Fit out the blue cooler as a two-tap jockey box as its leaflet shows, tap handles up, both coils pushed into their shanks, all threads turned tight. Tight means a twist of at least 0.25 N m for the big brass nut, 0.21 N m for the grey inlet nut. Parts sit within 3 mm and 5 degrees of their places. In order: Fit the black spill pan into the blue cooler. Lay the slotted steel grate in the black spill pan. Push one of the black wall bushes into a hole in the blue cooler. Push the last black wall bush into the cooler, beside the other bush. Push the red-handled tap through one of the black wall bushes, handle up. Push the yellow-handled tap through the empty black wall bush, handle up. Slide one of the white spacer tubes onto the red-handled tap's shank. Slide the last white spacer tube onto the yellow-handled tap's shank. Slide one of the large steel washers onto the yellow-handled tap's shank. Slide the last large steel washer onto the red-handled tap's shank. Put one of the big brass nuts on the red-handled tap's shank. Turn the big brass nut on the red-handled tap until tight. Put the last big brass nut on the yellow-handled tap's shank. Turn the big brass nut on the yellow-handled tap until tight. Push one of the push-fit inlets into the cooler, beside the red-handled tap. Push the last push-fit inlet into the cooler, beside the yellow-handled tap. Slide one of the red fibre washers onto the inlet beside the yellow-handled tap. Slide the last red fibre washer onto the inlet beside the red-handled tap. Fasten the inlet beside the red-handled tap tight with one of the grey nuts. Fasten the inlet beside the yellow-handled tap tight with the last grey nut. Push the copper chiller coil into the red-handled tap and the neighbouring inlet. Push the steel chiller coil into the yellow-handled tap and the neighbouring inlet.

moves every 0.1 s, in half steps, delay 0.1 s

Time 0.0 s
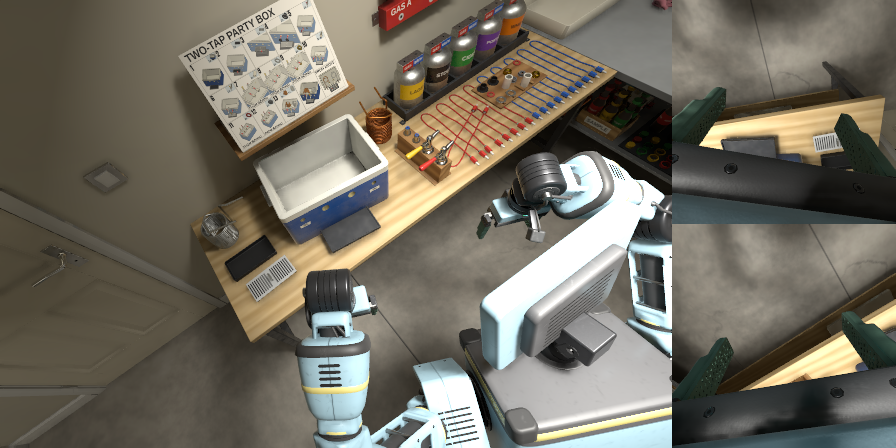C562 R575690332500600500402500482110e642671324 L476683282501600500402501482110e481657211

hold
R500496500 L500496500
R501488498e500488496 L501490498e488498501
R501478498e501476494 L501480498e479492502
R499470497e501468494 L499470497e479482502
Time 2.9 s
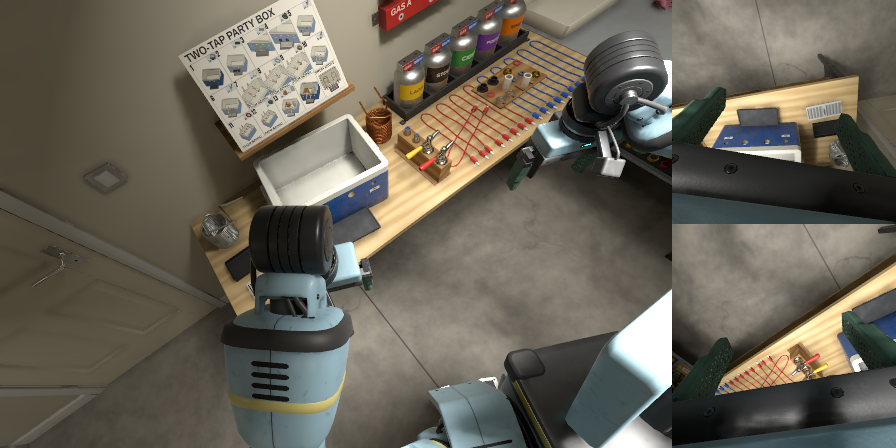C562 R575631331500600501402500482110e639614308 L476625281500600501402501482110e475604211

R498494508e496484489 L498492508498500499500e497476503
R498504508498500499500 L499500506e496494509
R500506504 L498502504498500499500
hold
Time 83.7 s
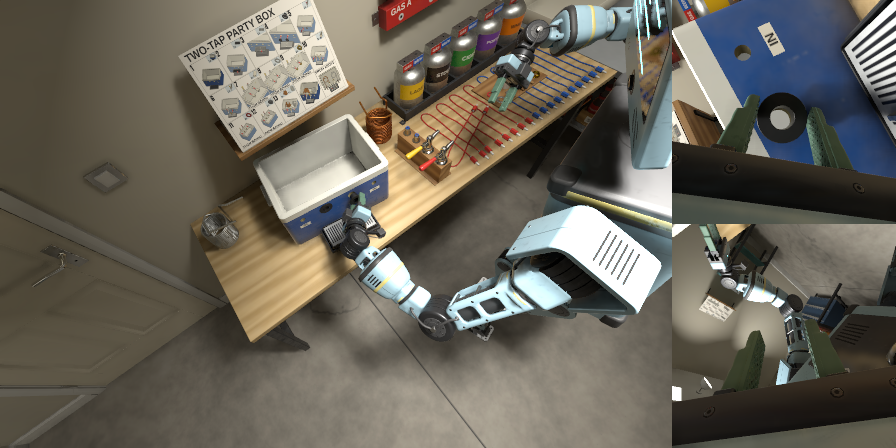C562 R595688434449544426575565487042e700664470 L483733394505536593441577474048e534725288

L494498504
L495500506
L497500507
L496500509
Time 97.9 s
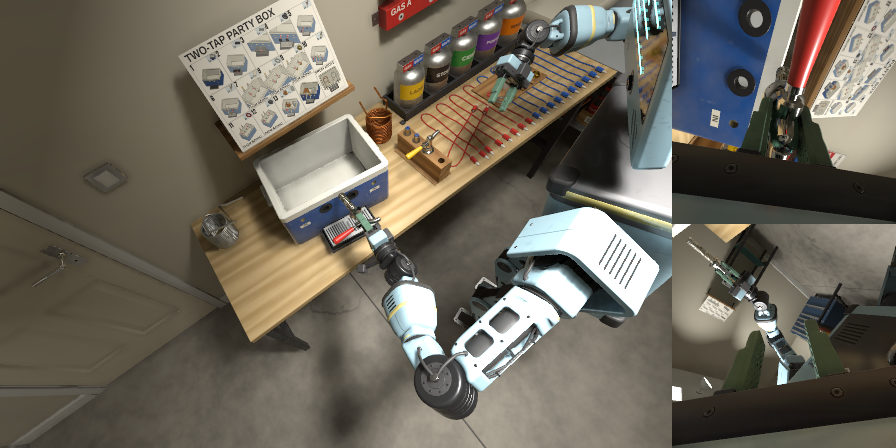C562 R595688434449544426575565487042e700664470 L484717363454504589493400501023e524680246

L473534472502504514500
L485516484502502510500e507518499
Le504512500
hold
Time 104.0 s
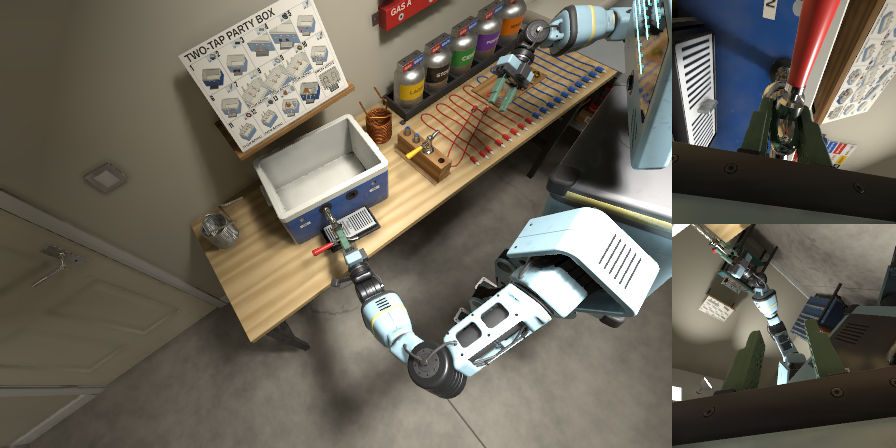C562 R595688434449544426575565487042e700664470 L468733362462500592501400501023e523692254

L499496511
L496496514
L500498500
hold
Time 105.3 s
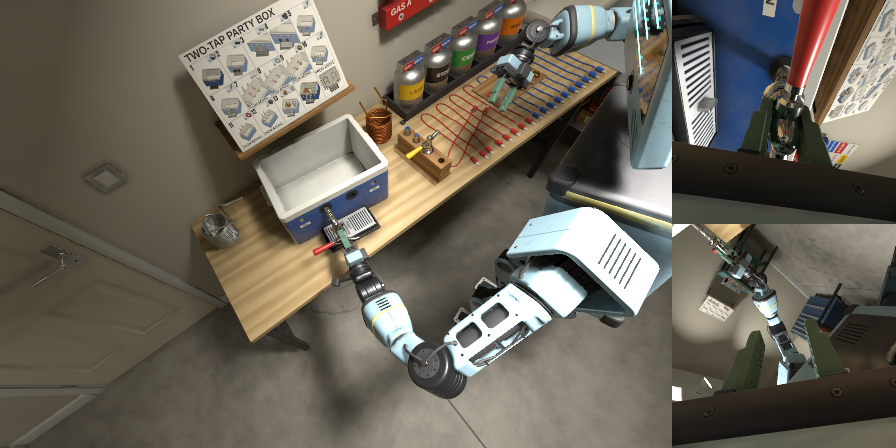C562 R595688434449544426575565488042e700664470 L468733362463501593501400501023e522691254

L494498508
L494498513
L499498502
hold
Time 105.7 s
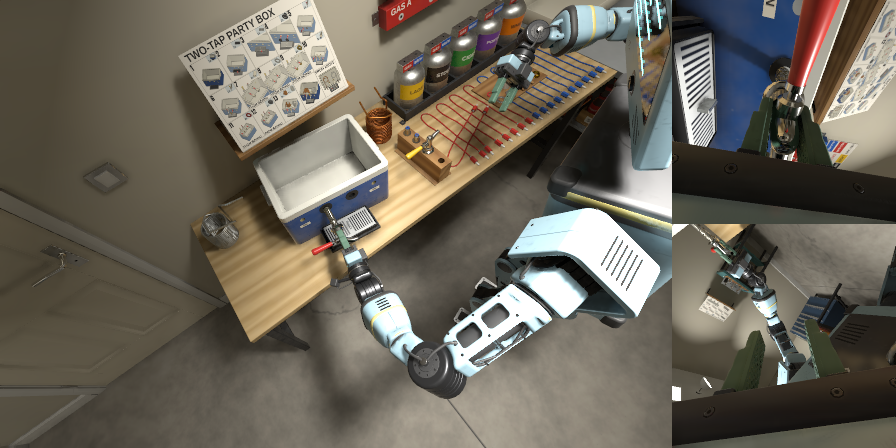C562 R595688434449544426575565488042e700664470 L467733362463500593501400500023e522691255

hold
hold
hold
hold
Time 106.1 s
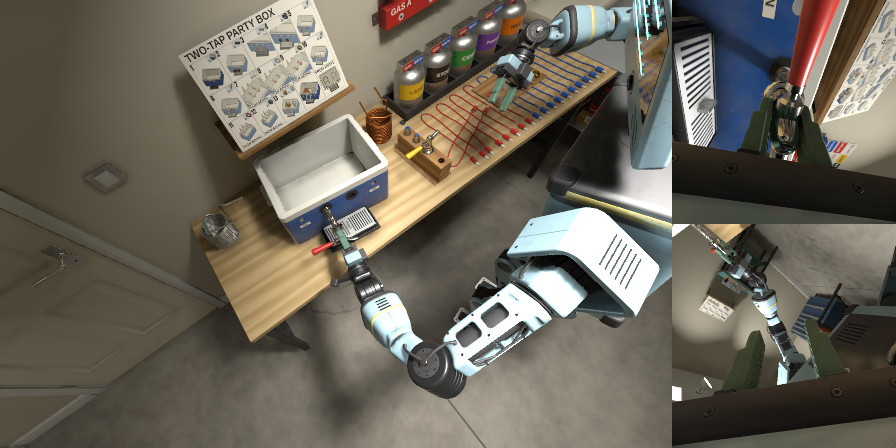C562 R595688434449544426575565488042e700664470 L467733362463500593501400501023e522691255

hold
L502498501
L502498501501498503500
L503496503
L501496507
L499496511
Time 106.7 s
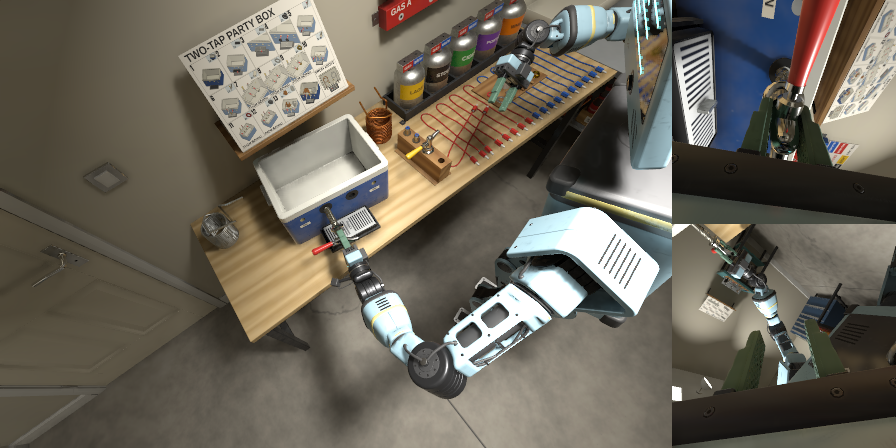C562 R595688434449544426575565488042e700664470 L468733362462500592501400501023e523692254

L497496512
L500498500
hold
L501498503
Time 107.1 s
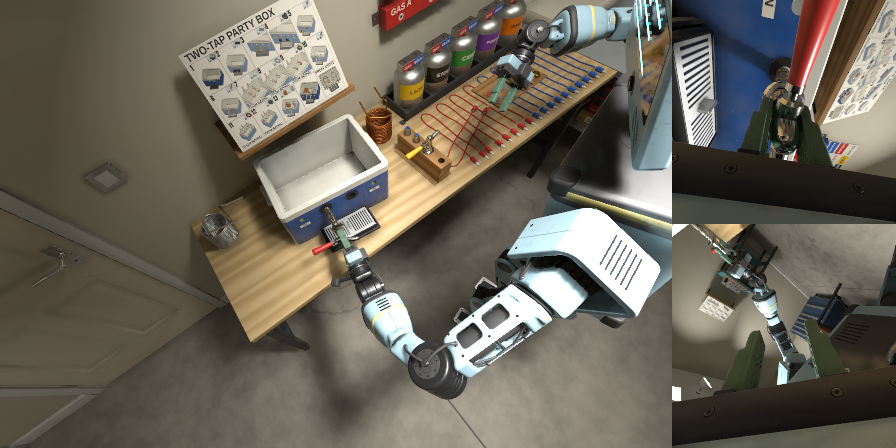C562 R595688434449544426575565487042e700664470 L468733362462500592502400501023e522692254

hold
hold
hold
L501496503
L502494501504502500500
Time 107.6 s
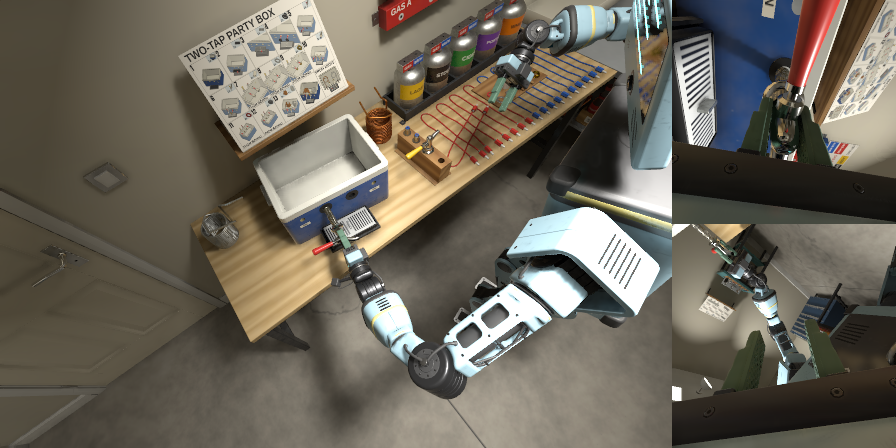C562 R595688434449544426575565487042e700664470 L468733362462500592501400501023e523692254

L500494500
L497494501
L495498502
L495498506
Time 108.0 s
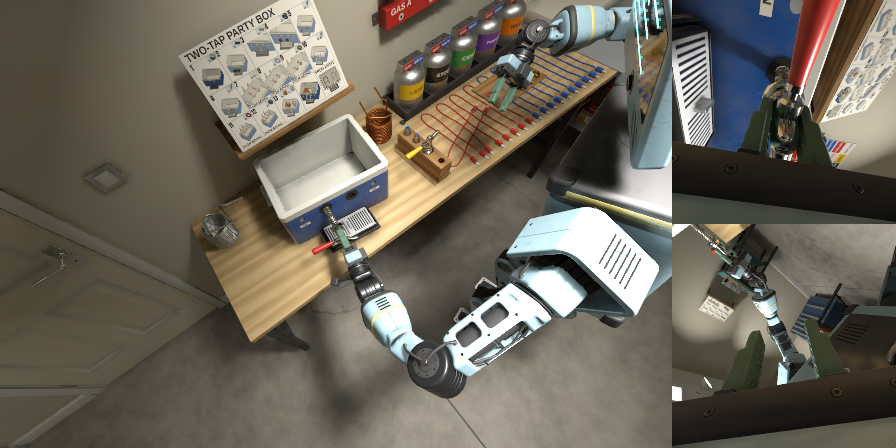C562 R595688434449544426575565487042e700664470 L467732363462499593501400500023e522692255

L497498507
L498498508
L496498509
L496496509
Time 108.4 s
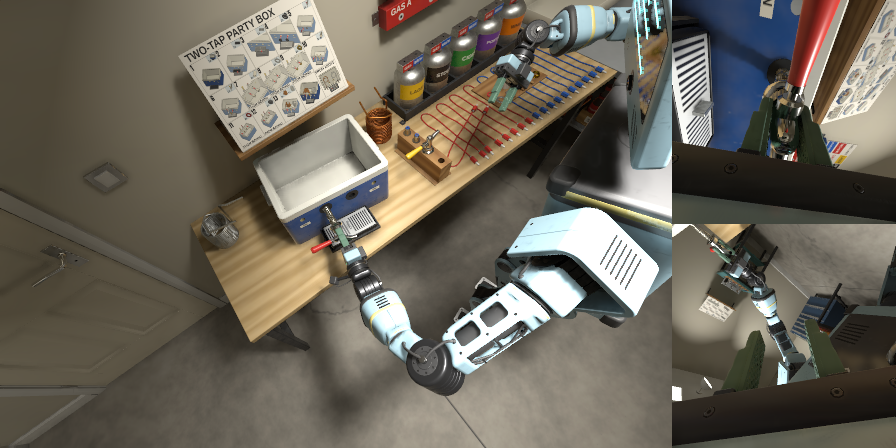C562 R595688434449544426575565487042e700664470 L466732365462499593501400500023e522693256

L497496507
L498498505
L498498504
L501498503
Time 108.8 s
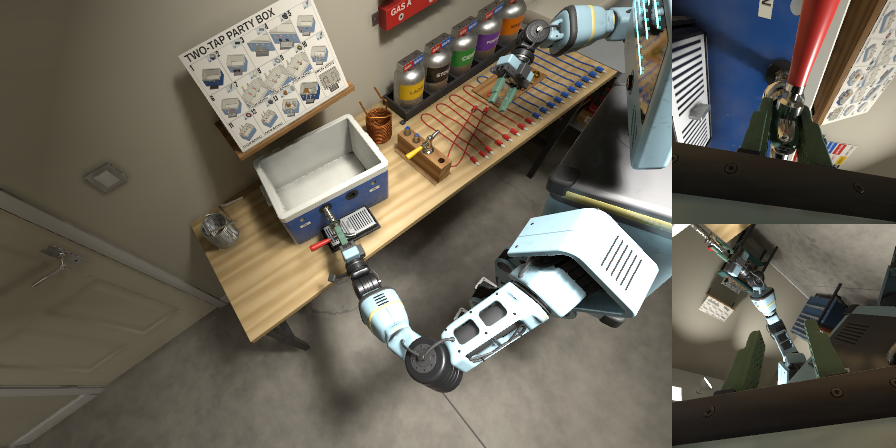C562 R595688434449544426575565487042e700664470 L466732366462499593501400500023e521693257

hold
hold
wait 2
L498498505
L494498513
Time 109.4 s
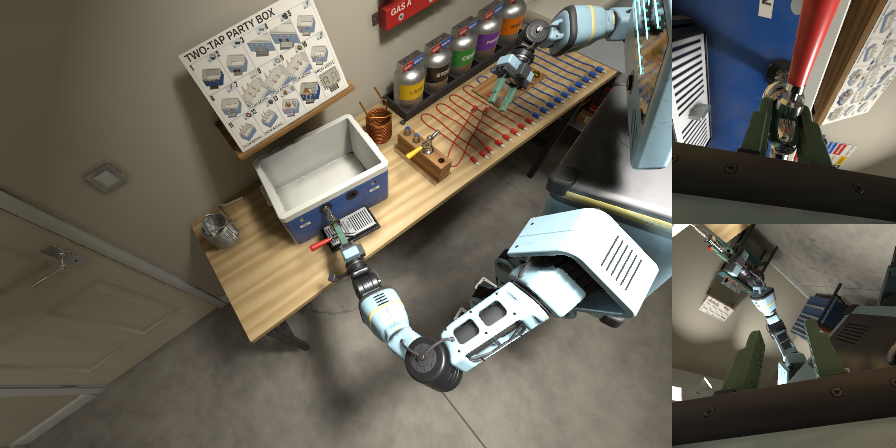C562 R595688434449544426575565487042e700664470 L466732366462499593501400500023e521694258

L492498518500500504500
L489498519495500511500
L491498516485500533500
L497500512477500555500
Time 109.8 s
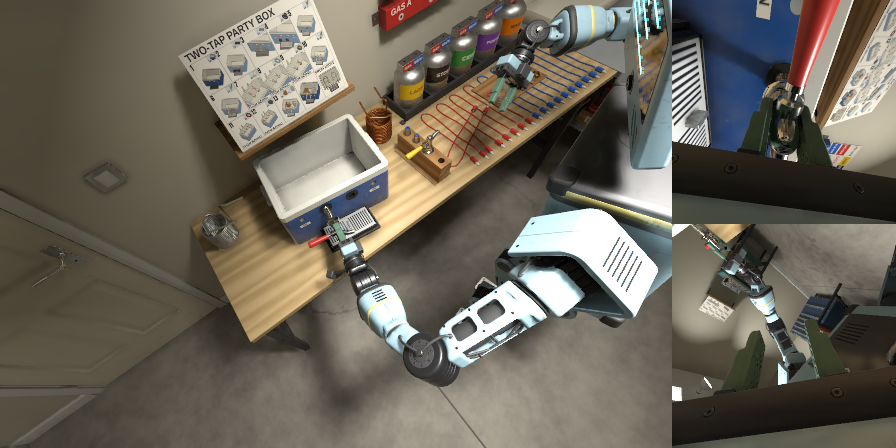C562 R595688434449544426575565487042e700664470 L464732370463500593508400503023e520695261

L498500508472498566500
L497500507470498570500
L498500508470500570500
L498500508470500570500
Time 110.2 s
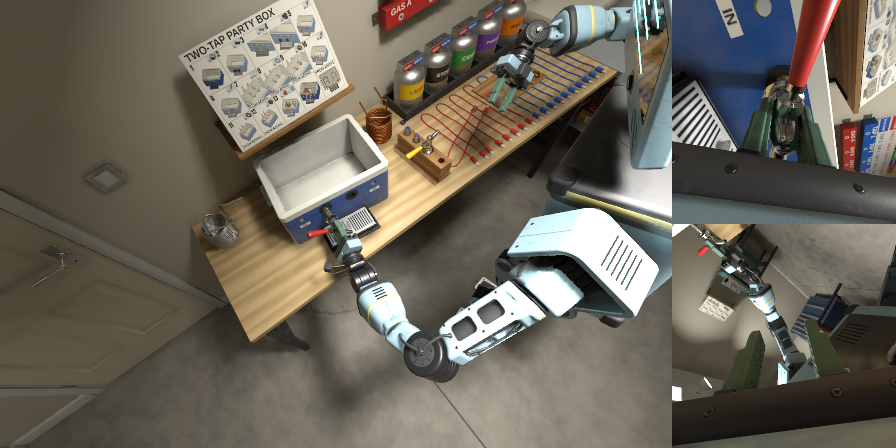C562 R595688434449544426575565487042e700664470 L463733372462501592554419523023e522699262

L497498507468500569500
L497498507469500567500
L498498510471500568500e513526506
L498500510472500566500e514530508
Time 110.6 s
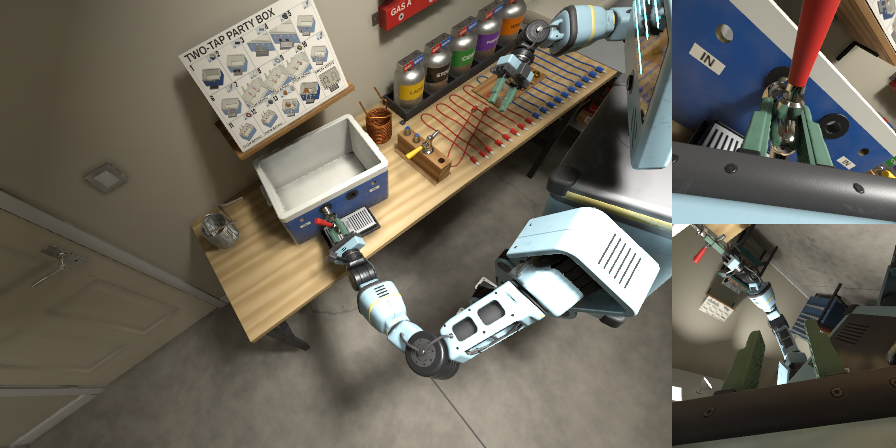C562 R595688434449544426575565487042e700664470 L462733374461502592585463537023e523703263

L496500514478500554500
L494498519485500537500
L491498524494500519500e490502522
L488498525
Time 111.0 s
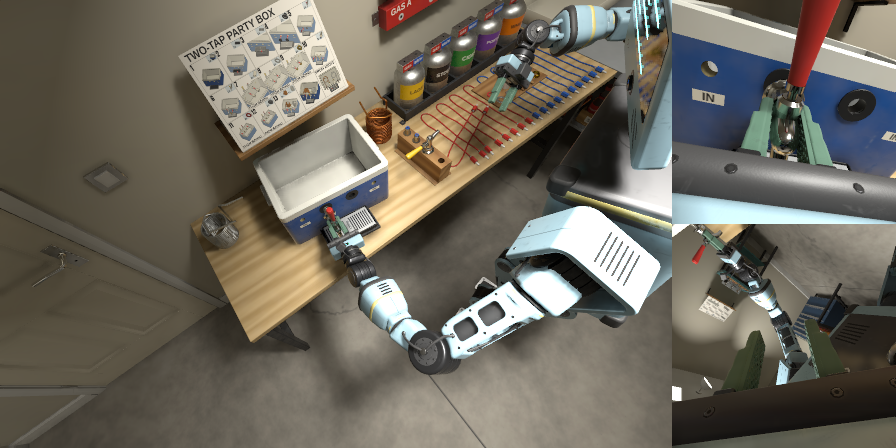C562 R595688434449544426575565488042e700664470 L461733377460502592592501540023e524706266

L491498520500500500500
L495498515
L498500508
hold
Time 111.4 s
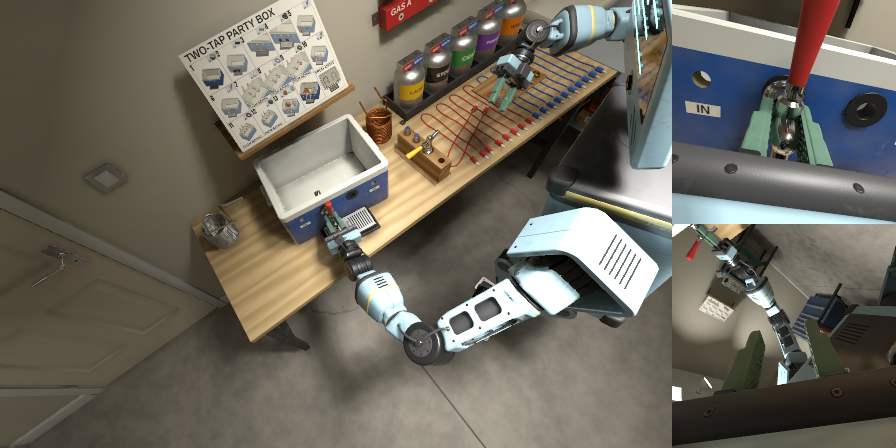C562 R595688434449544426575565488042e700664470 L459733381460502592592501540023e522706269

hold
L499500502
L498500505
L497500507
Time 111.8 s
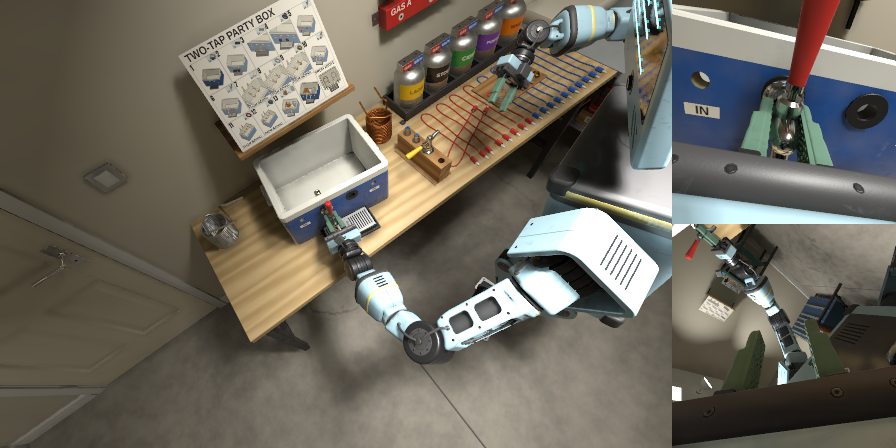C562 R595688434449544426575565487042e700664470 L459733382460502592592501540023e522706270

L498502510
L498502508
L498502508
L500500500
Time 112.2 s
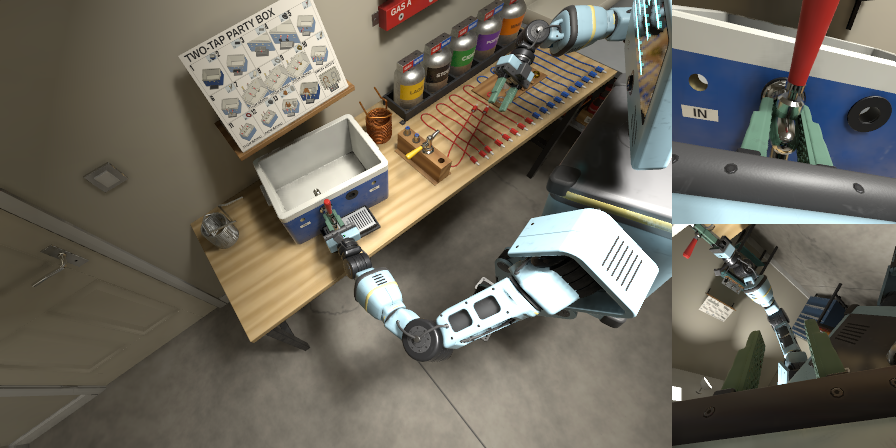C562 R595688434449544426575565488042e700664470 L458733382460501592592501540023e521706271

L500500500500500500500
hold
hold
hold
hold
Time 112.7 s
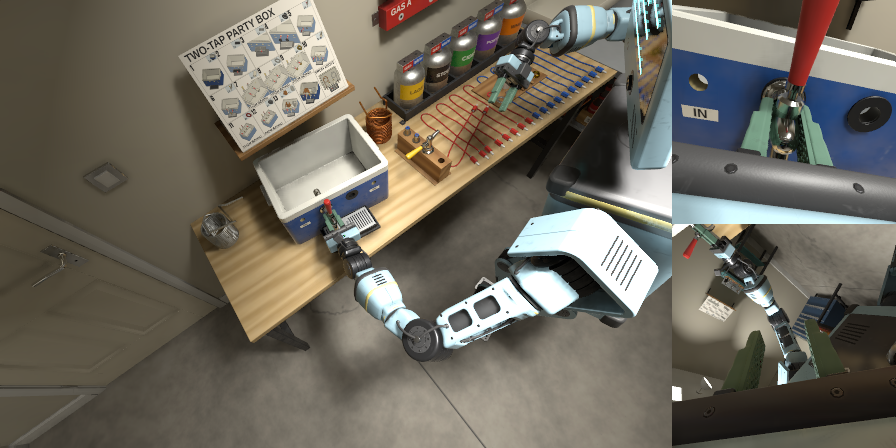C562 R595688434449544426575565487042e700664470 L458733382460502592592501540023e522706271

L502502501498500499523
hold
hold
hold
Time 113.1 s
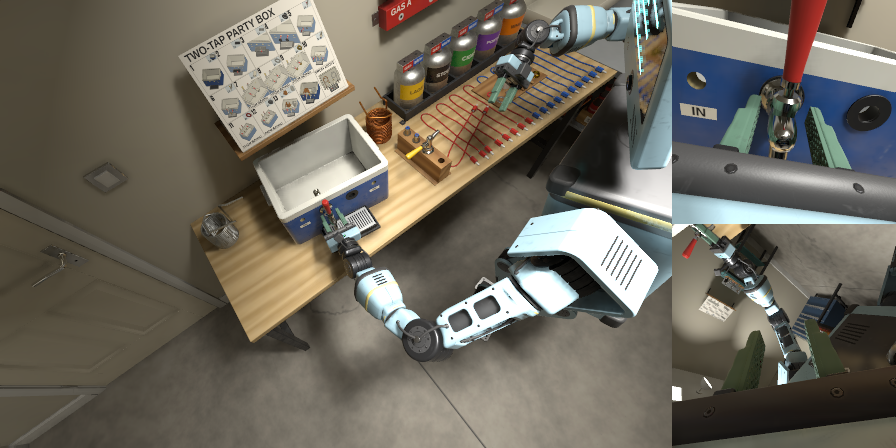C562 R595688434449544426575565487042e700664470 L459733383460502592592501540046e522706271

hold
hold
hold
L514498465
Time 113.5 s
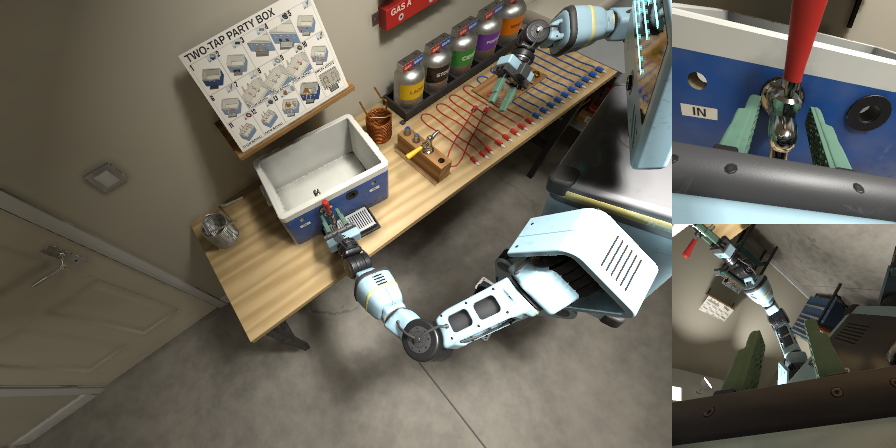C562 R595688434449544426575565487042e700664470 L459733382460502592592501540046e522706271

L532496431
L543496416502502501500
L550496419
L562498427
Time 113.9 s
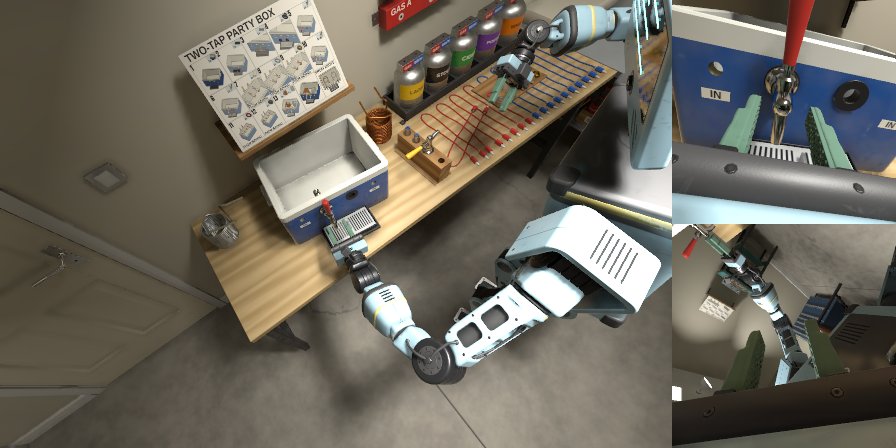C562 R595688434449544426575565488042e700664470 L467732366460502592592501540046e528702255

L569500435
L548498458
L520498485
hold
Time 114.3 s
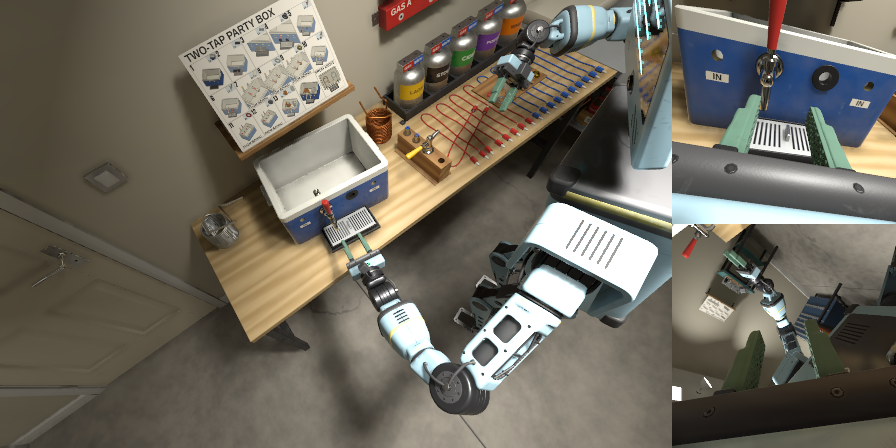C562 R595688434449544426575565487042e700664470 L477732356460502592592501540046e533697245

hold
hold
B501497502
B503493506
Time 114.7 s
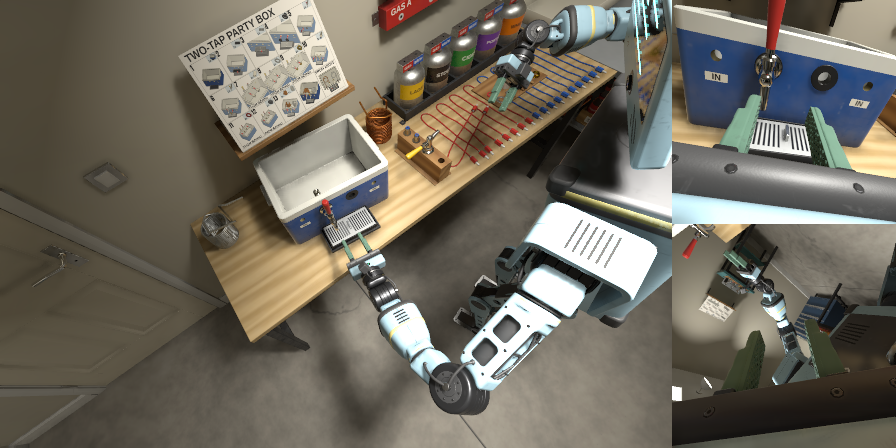C562 R595688434450544426575565488042e700664471 L477732356460501592592501540046e533698245

B506487510
B509481514
B512476518
B514473522
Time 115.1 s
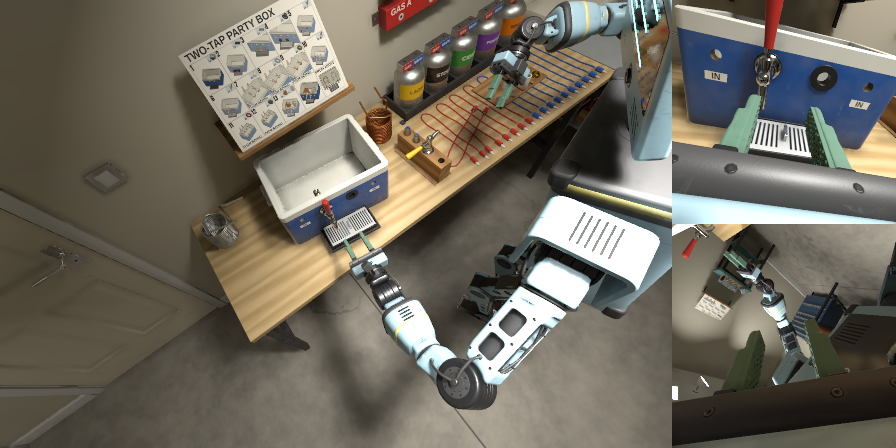C562 R594688441453544424575565491042e697664481 L478732358456501590590501544046e540698249

B515469525
B516467526
B517465527
B517465528
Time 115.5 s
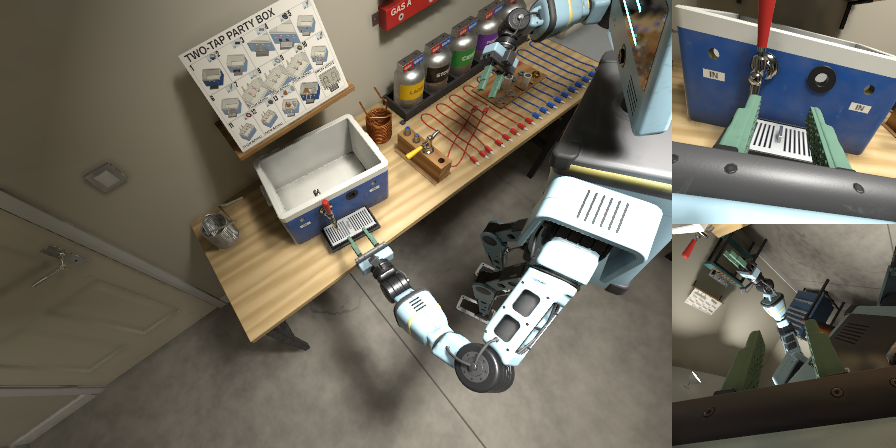C562 R590688454459544420576565497042e689664501 L482732362449501586586501551046e551698257

B517464529
B517466527
B516468525
B514471523
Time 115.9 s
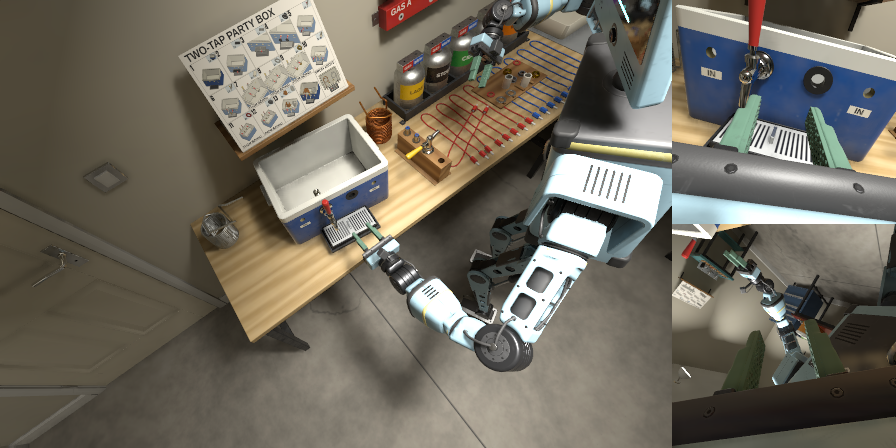C562 R585688465465544417576565503042e680664521 L485732365443502582582501557046e562698267

B512474521
B510479517
B508484513
B505489508
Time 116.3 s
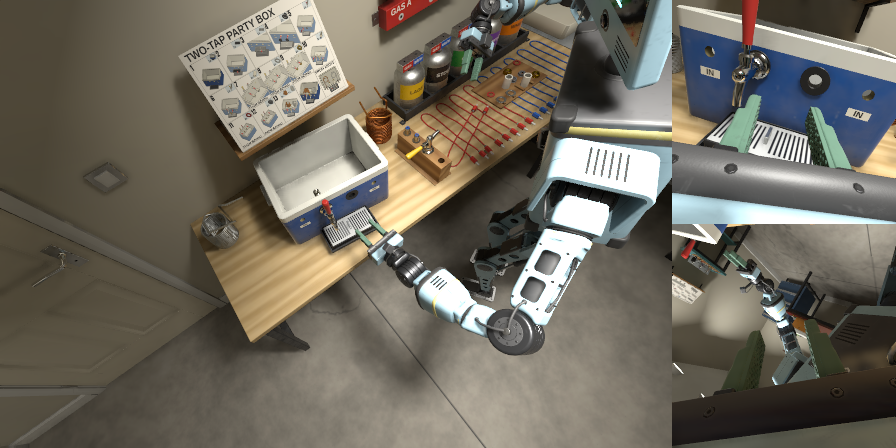C562 R582688473470544415575565507042e674664533 L487732367438502578578501562046e569698274

B503494504
hold
hold
hold
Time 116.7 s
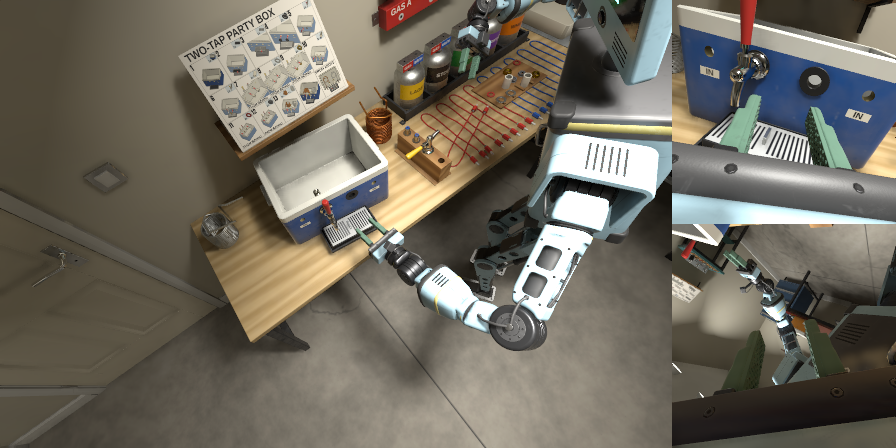C562 R581688473470544415575565507042e673664535 L487732367438501578578501562046e570698275

hold
hold
L495482502499498482500
L489462504501496463500
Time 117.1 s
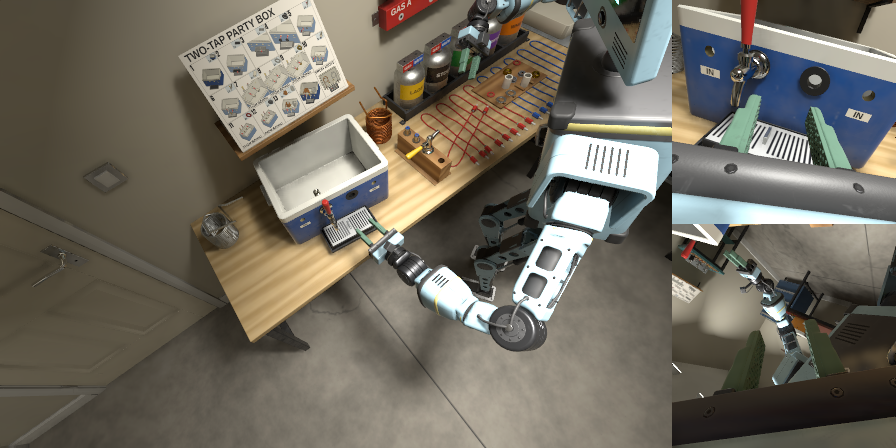C562 R581688473470544415576565507042e673665535 L486731368437505578578497563046e570696274

L488444508501494445500
L490440508501494435500e499482493
L491430509501494430500
L489428506501492430500
